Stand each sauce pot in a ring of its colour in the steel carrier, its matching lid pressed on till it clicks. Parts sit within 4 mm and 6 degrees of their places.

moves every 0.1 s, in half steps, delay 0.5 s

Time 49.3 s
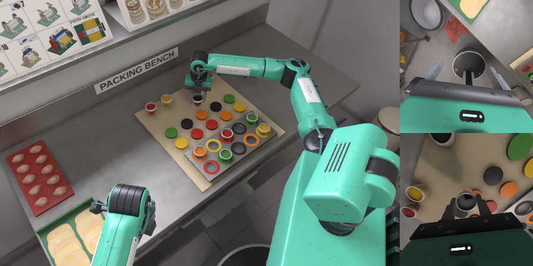C553 R507750486499600501600501490047e599695472 L466708319501600499535500594110e457666228

R567490412
R567492412
R566494414
R565500416
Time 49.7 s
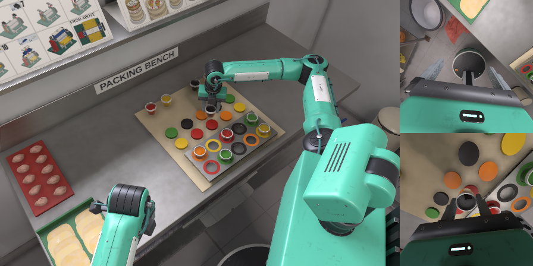C553 R521748468499600501600501490047e613690471 L466708319501600499535500594110e457666228

R561510422
R546526442
R529536462
R513532480
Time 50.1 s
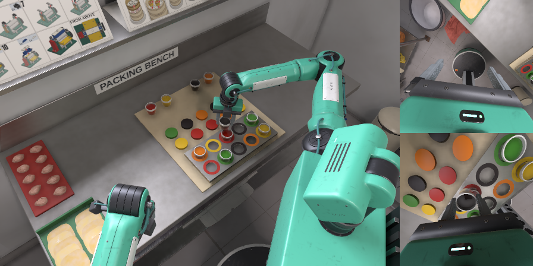C553 R535746450499600501600501490047e625684469 L466708319501600499535500594110e457666228

R505524492
R502512497
hold
hold
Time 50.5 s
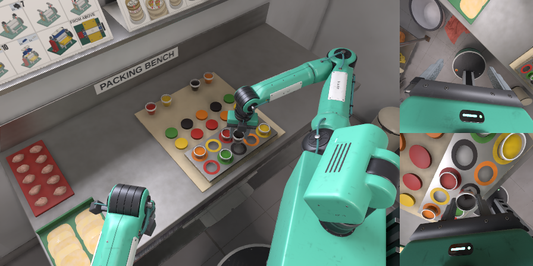C553 R546748434499600500600501490047e632679466 L466708319501600499535500594110e457666228

hold
R498510499
R497522498
R499526497
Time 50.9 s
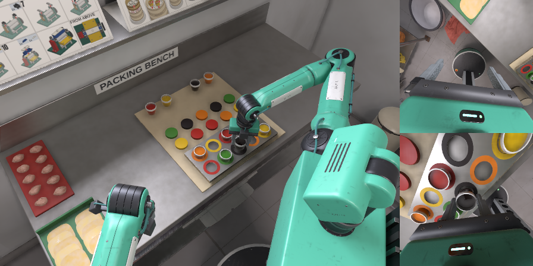C553 R548754432500600500600500490047e632679466 L466708319501600499535501594110e457666228

R502522497500500500515
R502512497
hold
hold
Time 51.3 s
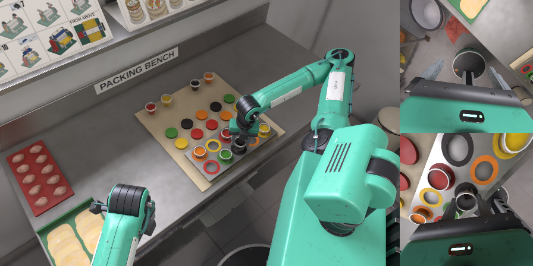C553 R548756432500600500600500490047e631680466 L466708319501600499535500594110e457666228

hold
hold
R500470500
R496442502502500501504
